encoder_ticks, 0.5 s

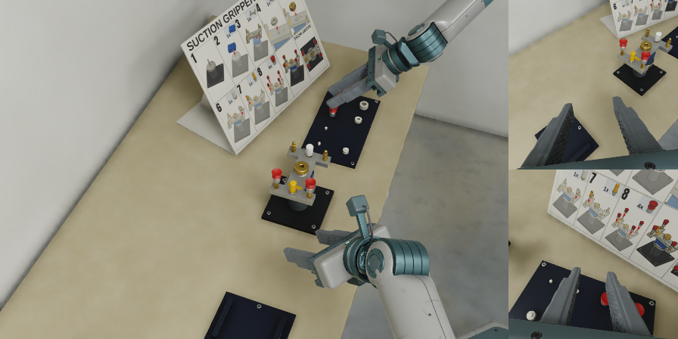R joints 104 58 -117 122 -138 50 74, 677 -275 958, 69 16 -70, 22 -98 0, 38. L joints 110 73 -99 131 -101 51 31, 581 263 1093, 60 -42 -68, -57 -82 0, 58. Torso joints 682. Base. Camera 428 942 2062, 23 -63 -75, -94 -35 1
3227,2707,713,3439,478,2616,2885,38,3298,2878,918,3543,895,2626,2396,58,682,0,0,2048

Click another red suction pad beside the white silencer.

3176,2728,695,3407,407,2586,2916,38,3301,2878,919,3543,899,2629,2395,58,679,0,0,2048
